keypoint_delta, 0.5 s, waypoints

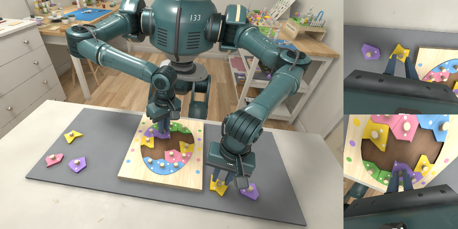R -12 470 470, 0 100 0, -80 0 -60, 12. L 161 472 276, -1 100 0, -95 -1 31, 24. Base. Camera 529, 2 65 76, 100 -4 0

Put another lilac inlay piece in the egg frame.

R500506500490500493510500507 L500514502500500500500500500
